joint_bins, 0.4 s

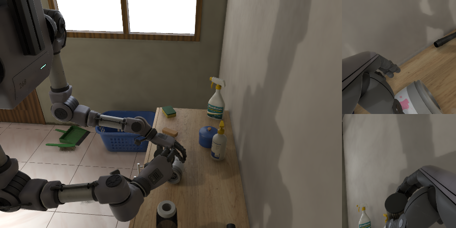R joints -1 1 103 90 -58 -35, 470 -28 335, 9 93 -36, 76 17 63, 39, tips 15 19 124, 23 71 125, 5 75 125, -12 43 56, -28 40 51. L joints -5 -2 87 29 -29 -27, 489 195 104, 31 -20 -93, -93 15 -34, 96, tips 15 12 123, 26 -105 124, 5 -106 125, -16 -106 122, -40 -102 103. Torso joints 677. Base. Camera 548 -713 956, -6 83 -55, 100 7 1

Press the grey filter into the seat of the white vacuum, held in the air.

128 128 128 128 128 128 65 128 128 128 128 128 128 128 128 128 128 128 128 128 128 128 141 127 95 148 146 105 255 128 128 128 128 128 128 128 128 128 128 128 128 128 128 128 128 128 128 128
